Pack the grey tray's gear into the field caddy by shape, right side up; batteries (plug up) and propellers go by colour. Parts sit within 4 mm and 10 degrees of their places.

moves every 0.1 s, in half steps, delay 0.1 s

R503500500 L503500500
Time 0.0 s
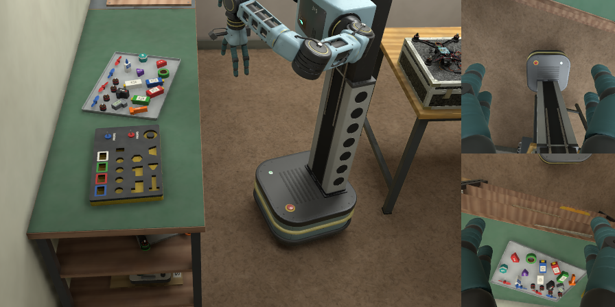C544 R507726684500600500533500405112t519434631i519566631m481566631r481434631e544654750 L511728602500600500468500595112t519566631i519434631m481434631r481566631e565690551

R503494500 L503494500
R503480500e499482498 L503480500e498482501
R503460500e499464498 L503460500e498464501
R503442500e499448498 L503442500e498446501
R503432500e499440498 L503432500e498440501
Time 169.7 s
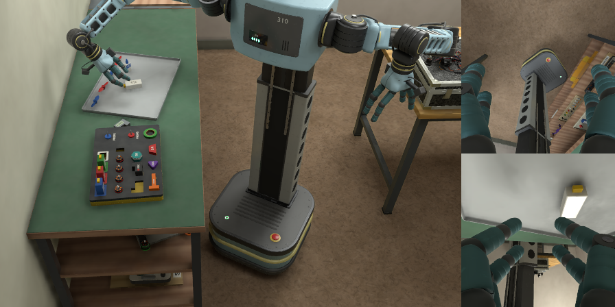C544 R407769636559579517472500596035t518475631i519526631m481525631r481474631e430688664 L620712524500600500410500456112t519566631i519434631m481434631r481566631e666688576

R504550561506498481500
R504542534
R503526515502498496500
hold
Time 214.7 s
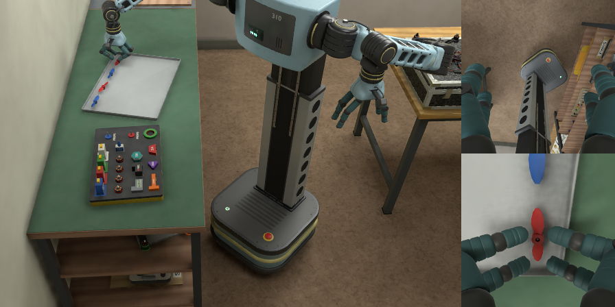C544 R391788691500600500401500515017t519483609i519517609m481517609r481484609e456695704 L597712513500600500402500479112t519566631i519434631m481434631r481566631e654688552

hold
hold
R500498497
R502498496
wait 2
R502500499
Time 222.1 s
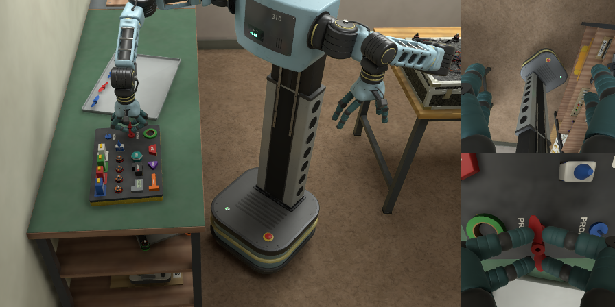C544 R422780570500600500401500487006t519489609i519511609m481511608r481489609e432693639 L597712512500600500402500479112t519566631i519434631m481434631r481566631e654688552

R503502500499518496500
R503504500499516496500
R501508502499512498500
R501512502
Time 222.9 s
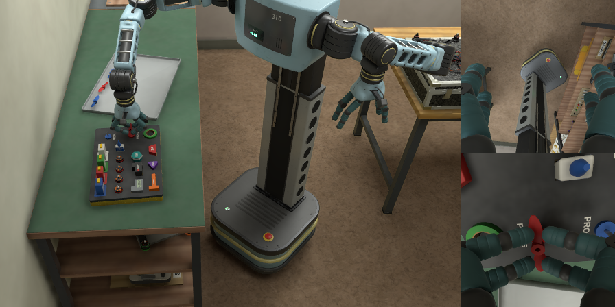C544 R423782570502600499400502497006t519489608i519511609m481511608r481489609e432694638 L597712512500600500402500479112t519566631i519434631m481434631r481566631e654688552

R501516502
R501516502
R501516502
R500512503
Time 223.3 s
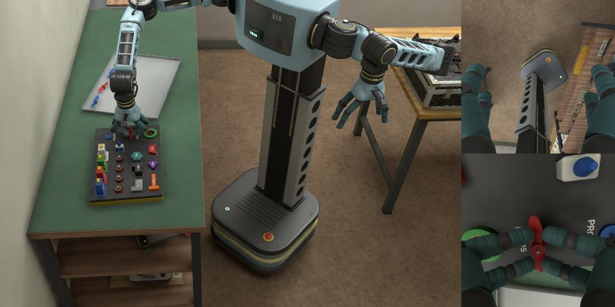C544 R423785570502600500400502497006t519489609i519511609m481511608r481489609e432696638 L597712512500600500402500479112t519566631i519434631m481434631r481566631e654688552

hold
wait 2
R501500502
hold
hold
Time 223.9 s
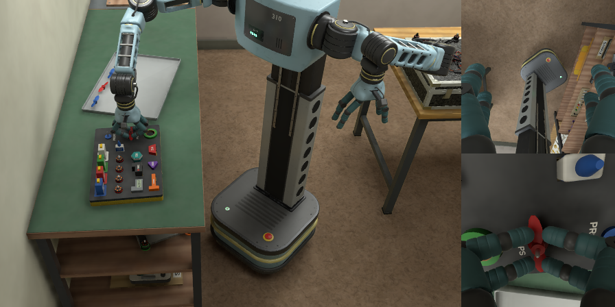C544 R422786570502600499400502497006t519489609i519511609m481511608r481489609e433696637 L597712512500600500402500479112t519566631i519434631m481434631r481566631e654688552

R501500502m500501500
R501502502t500497500i500503500m500503500r500497500
Rt500494500i500506500m500506500r500494500
Rt500493501i500506501m500506501r500493501
Ri500505500
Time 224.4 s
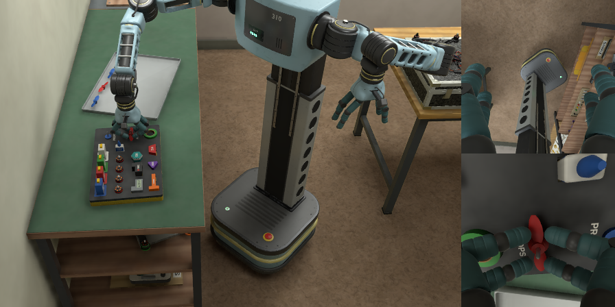C544 R423786569502600499400502497014t519485609i519515609m481515608r481485609e433697637 L597712512500600500402500479112t519566631i519434631m481434631r481566631e654688552

R501496504
R501478504i500501500r500499500
R499460508
R492448527500502500500
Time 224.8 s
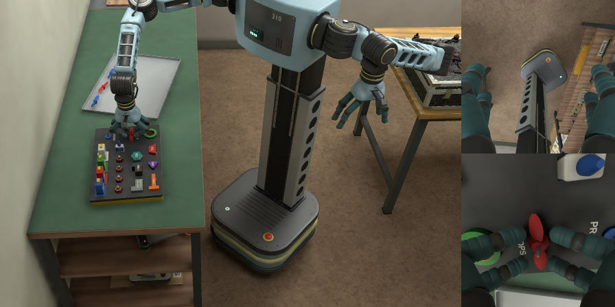C544 R423785570502600499400502497021t519481609i519518609m481518609r481482609e433696638 L597713512500600500402500479112t519566631i519434631m481434631r481566631e654688552

R481448557
R467462599500506500500
R455476634500506500500e497476622
R447490659500508500500e506482635
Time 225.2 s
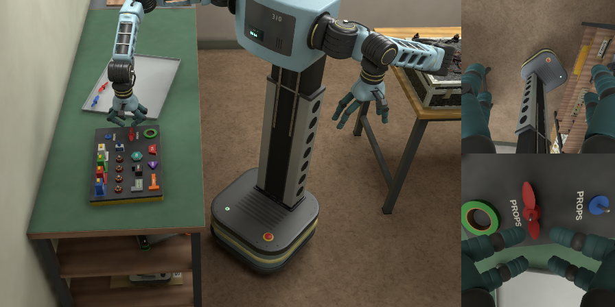C544 R419778578501600499400501499021t519481609i519518609m481518609r481482609e431692645 L597713512500600500402500479112t519566631i519434631m481434631r481566631e654688553

R444496668502508499500
R444498671502510499500
R442500672503510500500
R443500674501510502500
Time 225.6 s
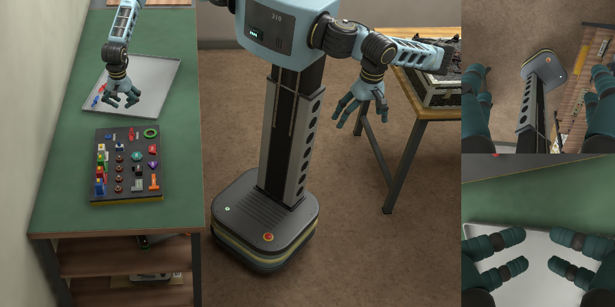C544 R410777603502600499400502503021t519481609i519518609m481518609r481482609e432690666 L597712513500600500402500479112t519566631i519434631m481434631r481566631e654688552

R443500674501508502500
R445500673501508502500
R445500673503508500500
R444500671503510500500
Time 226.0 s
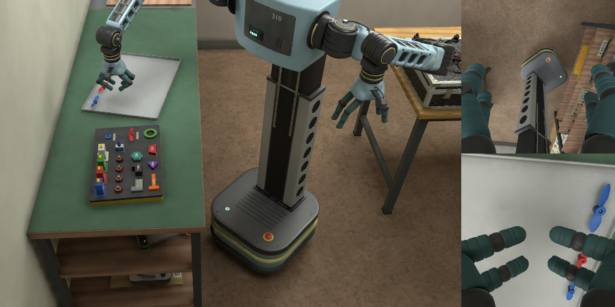C544 R401777628501600499400501508021t519481609i519518609m481518609r481482609e439690684 L597712513500600500402500479112t519566631i519434631m481434631r481566631e654688552

R444502671503510500500
R445512665501510502500
R450526655501508502500
R461542625
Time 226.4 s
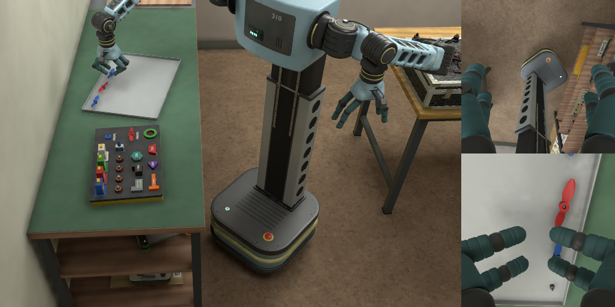C544 R392778653501600499401501513021t519481609i519518609m481518609r481482609e446690695 L597712513500600500402500479112t519566631i519434631m481434631r481566631e654688552

R472552593502504503500
R483550556
R491540529
R498524511
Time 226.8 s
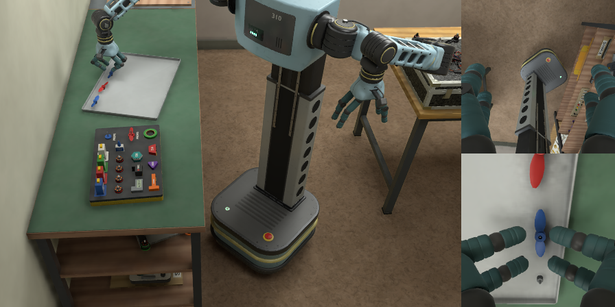C544 R388786667501600500401501515021t519481609i519518609m481518609r481482609e447691695 L597712513500600500402500479112t519566631i519434631m481434631r481566631e654688552

hold
R501504502
hold
hold
hold
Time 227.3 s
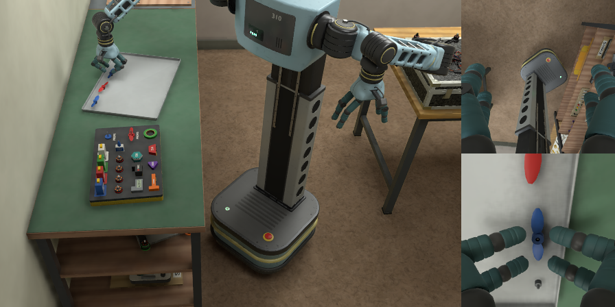C544 R387788668500600500401500515021t519481609i519518609m481518609r481482609e446691694 L597712513500600500402500479112t519566631i519434631m481434631r481566631e654688552

hold
hold
R503500498
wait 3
R502498499
hold
hold
R501508502
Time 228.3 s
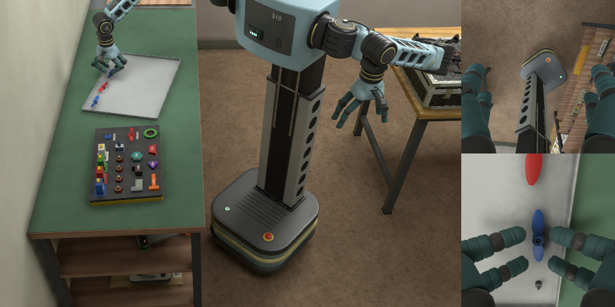C544 R387788668500600500401500515021t519481609i519518609m481518609r481482609e446691694 L597712513500600500402500479112t519566631i519434631m481434631r481566631e654688552

R501518502
R501524502
R501524502
hold
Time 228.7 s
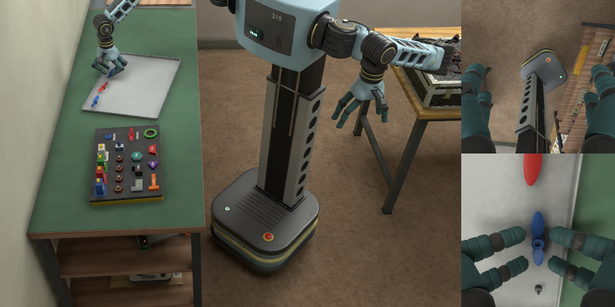C544 R387791668500600500401500515021t519481609i519518609m481518609r481482609e445692693 L597712513500600500402500479112t519566631i519434631m481434631r481566631e654688552

hold
hold
R503500500
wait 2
Rt500505500i500495500m500495500r500505500
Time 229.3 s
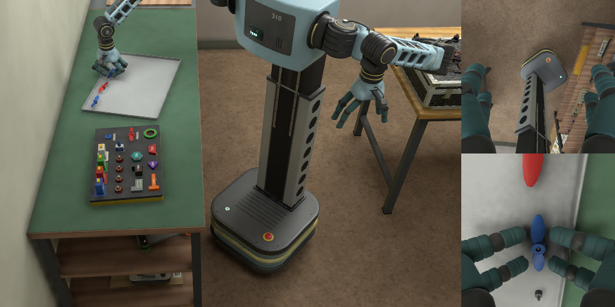C544 R387792668500600500401500515021t519481609i519518609m481518609r481482609e444692692 L597712513500600500402500479112t519566631i519434631m481434631r481566631e654688552

hold
Rt500505500i500495500m500495500r500505500
Rt500505500i500495500m500495500r500505500
Rt500505500i500495500m500495500r500505500
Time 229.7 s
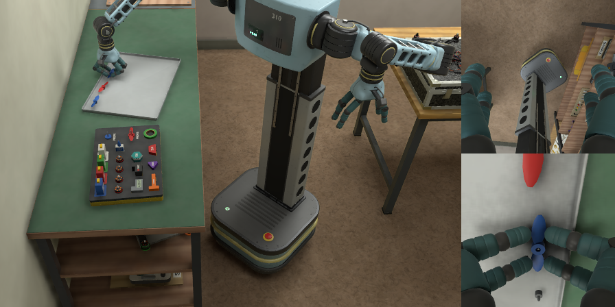C544 R387792668500600500401500515010t519487609i519513609m481513609r481487609e444692692 L597712513500600500402500479112t519566631i519434631m481434631r481566631e654688552

Rt500505500i500495500m500495500r500505500
Rt500500499i500495500m500500499r500505500
Rt500499499i500494499r500506499
Ri500494499r500506499
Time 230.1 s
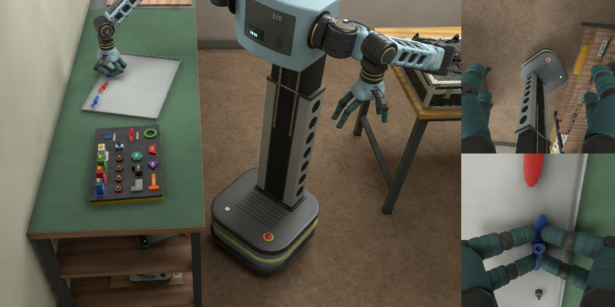C544 R388792668500600500401500515004t519489610i519510610m481511610r481490610e444692692 L597712513500600500402500479112t519566631i519434631m481434631r481566631e654688552

Rt500502499i500498498m500497498r500502498
R500500500t500503499i500499498r500500498
R500496500m500496499r500500498
R500488500
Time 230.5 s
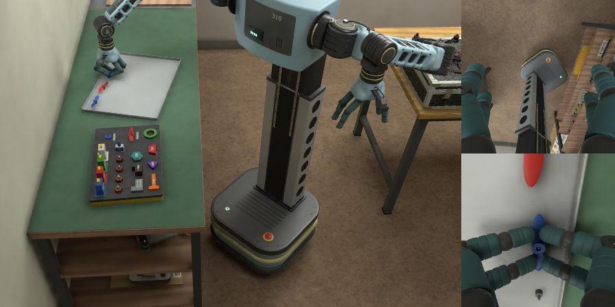C544 R388792668500600500401500515004t519490609i519510610m481511608r481491610e444692692 L597712513500600500402500479112t519566631i519434631m481434631r481566631e654688552

R501478502
R502466499
R502454496
R506442477500498500500
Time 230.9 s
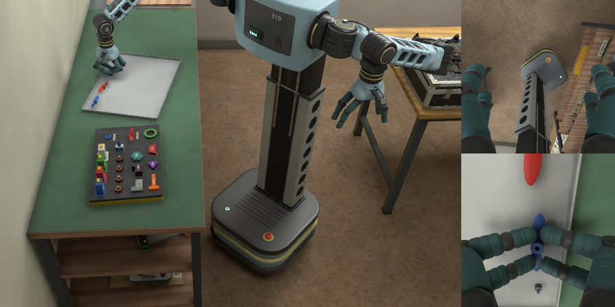C544 R387789668500600500401500515002t519491608i519510610m481509608r481489611e445691693 L597712513500600500402500479112t519566631i519434631m481434631r481566631e654688552

R509432450502496499500
R515432409502492499500
R518440373500490500500
R522458346500486500500
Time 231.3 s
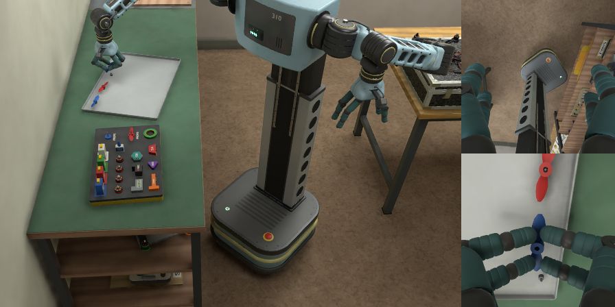C544 R389780660500600500401500513002t519491608i519510610m481509608r481489611e447690696 L597712513500600500402500479112t519566631i519434631m481434631r481566631e654688552

R524474332499486498500
R526488324499486498500
R527496322499486498500e444502405
R529500321498486501500e444498392
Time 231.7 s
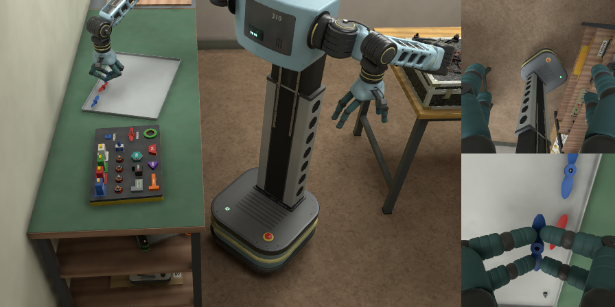C544 R392776635500600501400500506002t519491608i519510610m481509608r481489611e441691688 L597712512500600500402500479112t519566631i519434631m481434631r481566631e654688552

R529498321498486501500e450500379
R527498322498486501500e457502372
R527496322500484500500e467508365
R528498324498484501500e475510356
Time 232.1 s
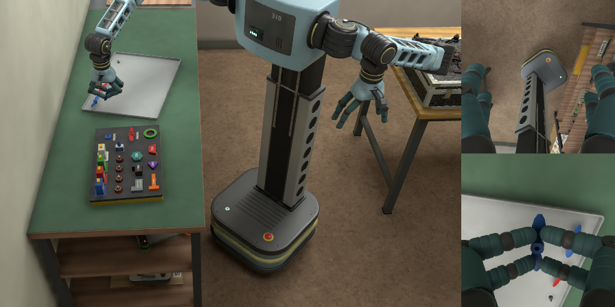C544 R396776608500600501400500498002t519491608i519510610m481509608r481489611e434691670 L597712512500600500402500479112t519566631i519434631m481434631r481566631e654688552

R527498322498486501500e488512350
R528500331498486501500
R526502345497488500500
R522508375498490501500
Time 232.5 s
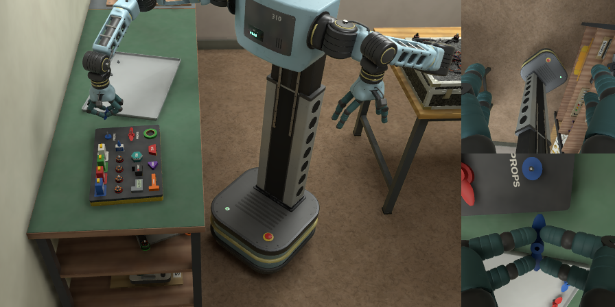C544 R400776582500600501400500491002t519491608i519510610m481509608r481489611e431692648 L597712512500600500402500479112t519566631i519434631m481434631r481566631e654688552

R517516413
R509520447498496501500
R506520477
R501516492
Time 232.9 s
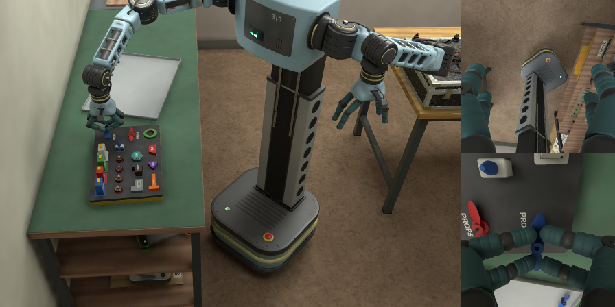C544 R403778568500600501401500487002t519491608i519510610m481509608r481489611e434696633 L597713512500600500402500479112t519566631i519434631m481434631r481566631e654689552

hold
hold
hold
hold
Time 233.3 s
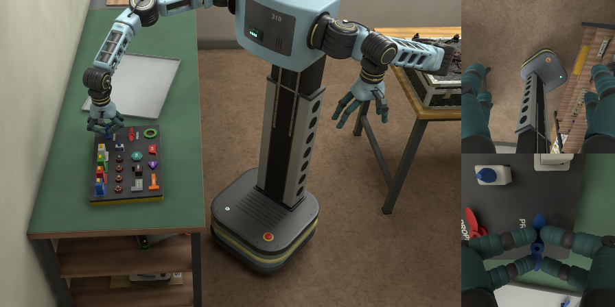C544 R403780567500600500401500487002t519491608i519510610m481509608r481489611e434697631 L597712512500600500402500479112t519566631i519434631m481434631r481566631e654689553

hold
hold
R501498504
R499498506
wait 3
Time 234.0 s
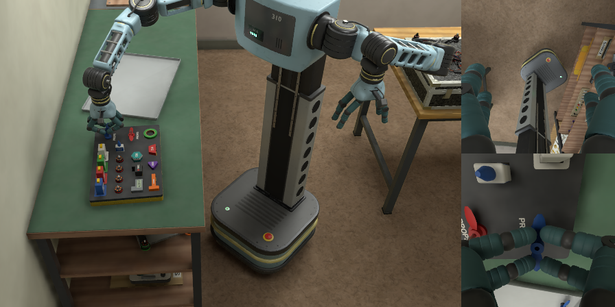C544 R403780567500600500401500487002t519491608i519510610m481509608r481489611e434697631 L597712512500600500402500479112t519566631i519434631m481434631r481566631e654689552

hold
R501500502498496494500
R501502502496492491500
R501502502495488486500
R500504500492486486500
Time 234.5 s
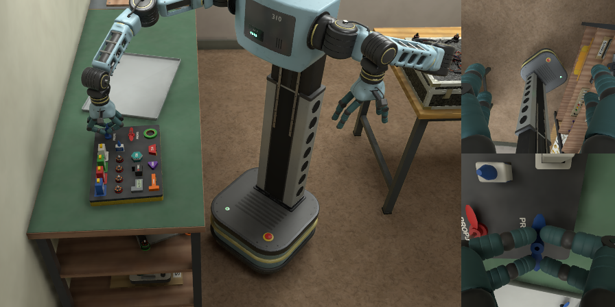C544 R403780567503600500401503485002t519491608i519510610m481509608r481489611e434697631 L597712512500600500402500479112t519566631i519434631m481434631r481566631e654689552

R500506500495490489500
R500508503
R500512503
R501512502
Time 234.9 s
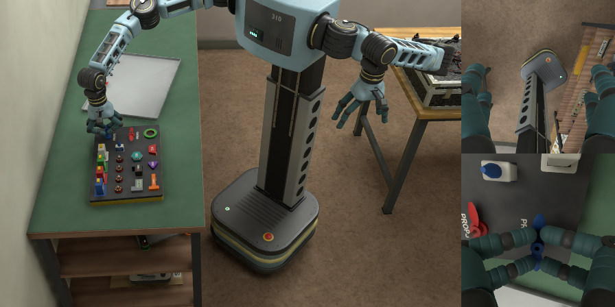C544 R403781567509600497402508480002t519491608i519510610m481509608r481489611e435699630 L597712512500600500402500479112t519566631i519434631m481434631r481566631e654689552

R501514502
R501514502
R502514503
R502514503
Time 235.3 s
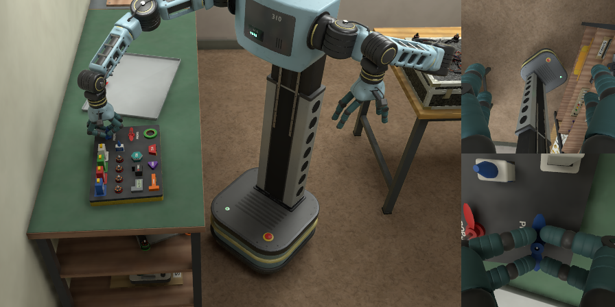C544 R403783567509600497402508479002t519491608i519510610m481509608r481489611e435700629 L597712512500600500402500479112t519566631i519434631m481434631r481566631e654689552

R501514502
R500512503
R500508503
hold
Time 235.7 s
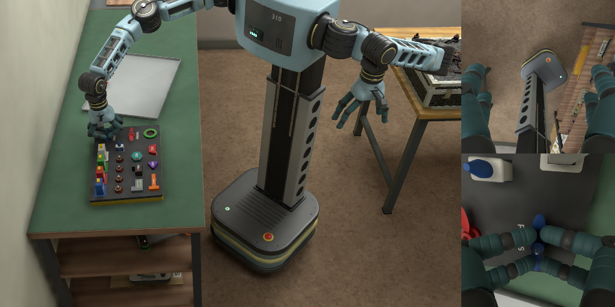C544 R403785567509600497402508479002t519491608i519510610m481509608r481489611e436702629 L597712512500600500402500479112t519566631i519434631m481434631r481566631e654689552

hold
hold
R501502502r500503497
Rt500498501i500500498m500502501r500501498
R501502502t500494501i500505498m500506501r500496498
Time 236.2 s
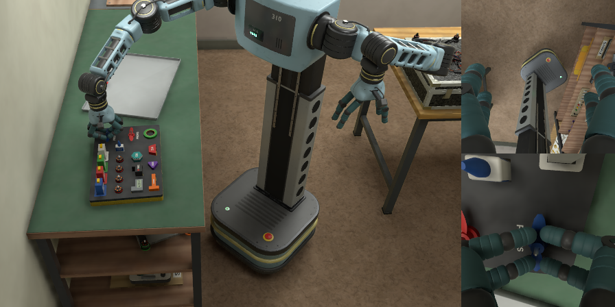C544 R403786567509600497402508479002t519491608i519510610m481509608r481489611e436702628 L597712512500600500402500479112t519566631i519434631m481434631r481566631e654689552

Rt500491501i500508499m500508501r500493499
Ri500508500m500508501r500493499
R502496503i500505500m500505500
R502482503m500502500
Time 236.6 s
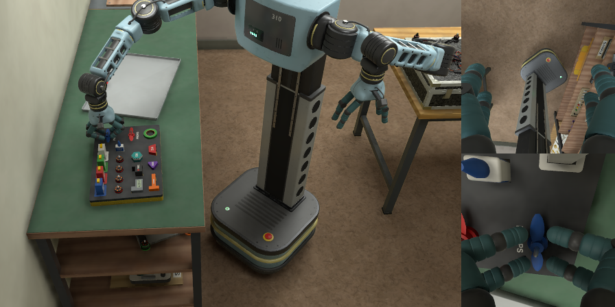C544 R403786567509600497402508479018t519483609i519517609m481517609r481483609e436702628 L597712512500600500402500479112t519566631i519434631m481434631r481566631e654689552

R500464507
R491456529500504500500
R477458558501510502500
R463472597502518503500
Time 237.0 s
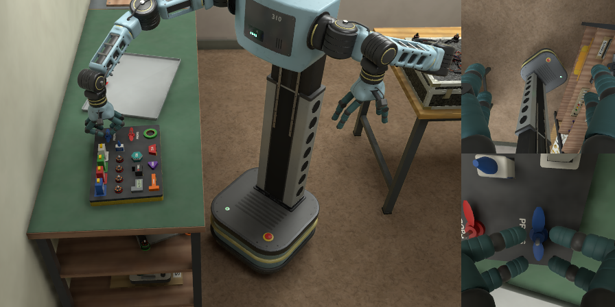C544 R402782568509600497402508480020t519482609i519518609m481518609r481482609e435700630 L597713512500600500402500479112t519566631i519434631m481434631r481566631e654689552

R452484626502524506500
R444492647502528506500
R442496655502528506500
R440498659503528505500
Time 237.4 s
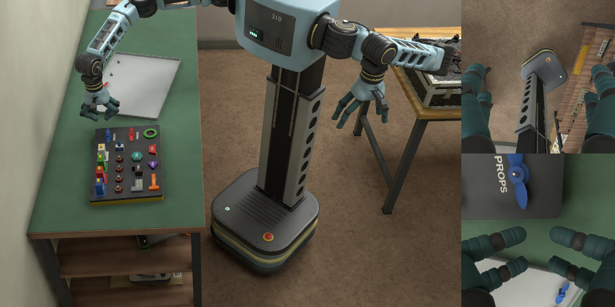C544 R395779586505600497400505492020t519482609i519518609m481518609r481482609e432696645 L597712512500600500402500479112t519566631i519434631m481434631r481566631e654689553

R442500658505528507500e505486594
R445512651506528505500e509488576
R448524639505526507500
R460538611505520504500
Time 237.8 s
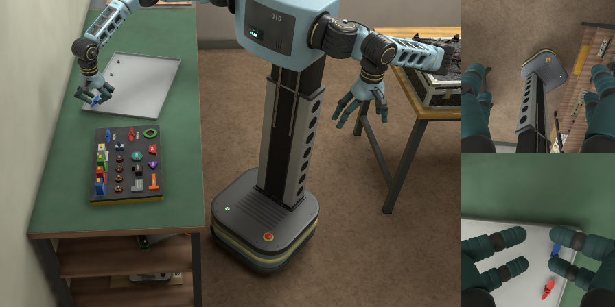C544 R385780609502600498400502507020t519482609i519518609m481518609r481482609e432694661 L597712512500600500402500479112t519566631i519434631m481434631r481566631e654688552

R470546579502514503500
R483544546
R492536523501506502500
hold
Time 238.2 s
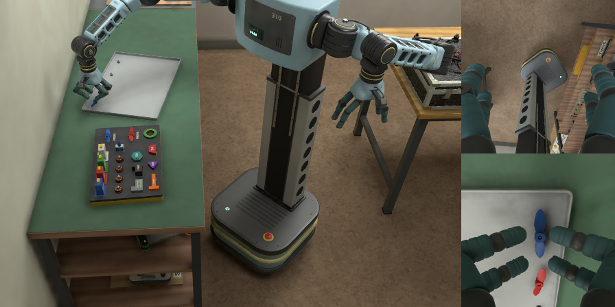C544 R381785621501600499401501514020t519482609i519518609m481518609r481482609e433696665 L597712513500600500402500479112t519566631i519434631m481434631r481566631e654688553

R502510503
hold
hold
hold
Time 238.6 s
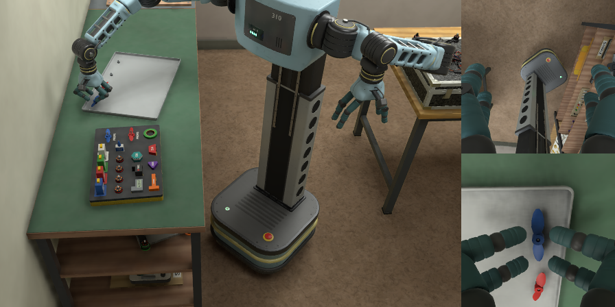C544 R380788622500600500401500516020t519482609i519518609m481518609r481482609e433697664 L597712512500600500402500479112t519566631i519434631m481434631r481566631e654688553

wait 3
R502498499
hold
hold
R500508500500498500500
R501518502
R501524502
R501524502
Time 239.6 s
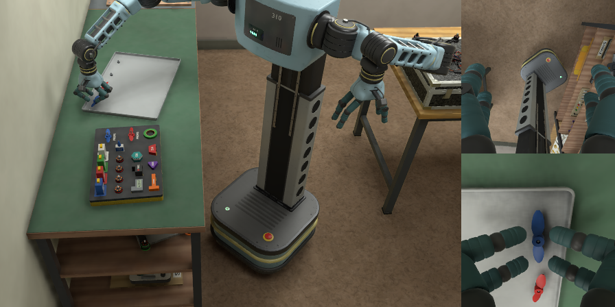C544 R380789622500600500401500515020t519482609i519518609m481518609r481482609e433698663 L597712512500600500402500479112t519566631i519434631m481434631r481566631e654688553

R501516502
hold
hold
hold
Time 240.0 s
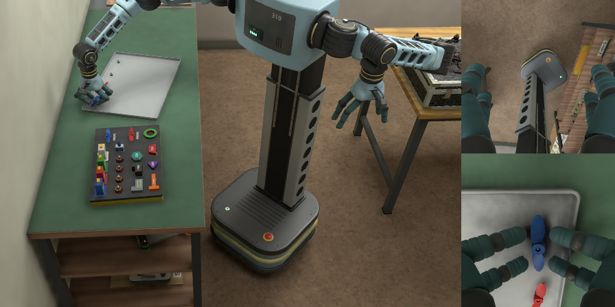C544 R380792622501600500401501515020t519482609i519518609m481518609r481482609e433699662 L597712512500600500402500479112t519566631i519434631m481434631r481566631e654688553

hold
Rt500505500i500495500m500495500r500505500
hold
Rt500505500i500495500m500495500r500505500
Rt500505500i500495500m500495500r500505500
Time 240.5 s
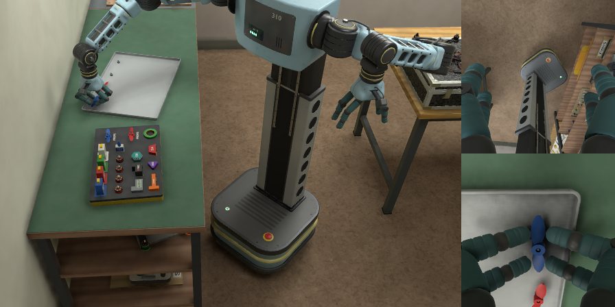C544 R380793622500600500401500515012t519486609i519514609m481515609r481485609e433699662 L597712512500600500402500479112t519566631i519434631m481434631r481566631e654688553

Rt500505500i500495500m500495500r500505500
Rt500505500i500495500m500495500r500505500
Rt500501499i500499499m500499499r500501499
Rm500499498
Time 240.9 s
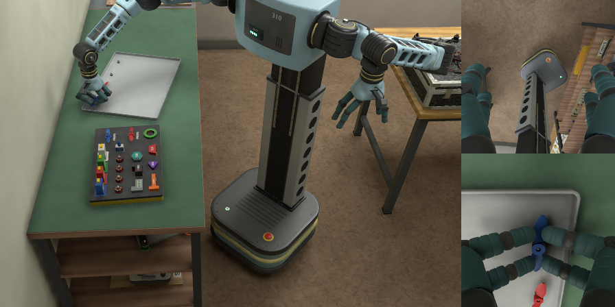C544 R380792622500600500401500515004t519491610i519511610m481511610r481489610e433699662 L597712512500600500402500479112t519566631i519434631m481434631r481566631e654688553

R501500502
R500494500i500498499m500498499r500502499
R501486502t500501499
R501476502
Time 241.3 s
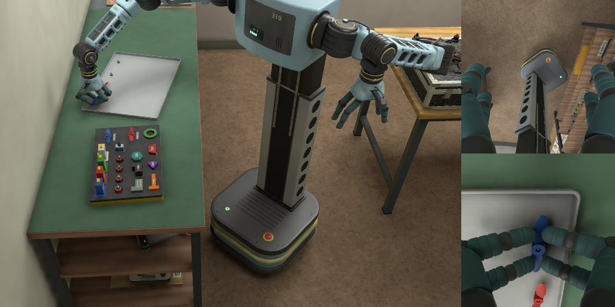C544 R380792622500600500401500515005t519490609i519511609m481511609r481489609e433699662 L597712512500600500402500479112t519566631i519434631m481434631r481566631e654688553

R503466500
R503456498
R509444481500496500500
R520432455500492500500
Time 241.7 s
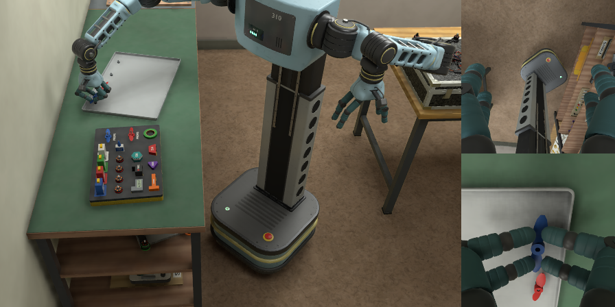C544 R380787621500600500401500515004t519490608i519511609m481511609r481489609e433697664 L597712512500600500402500479112t519566631i519434631m481434631r481566631e654688553

R534432420500488500500
R547440386500484500500
R556456361500480500500
R563472346500478500500
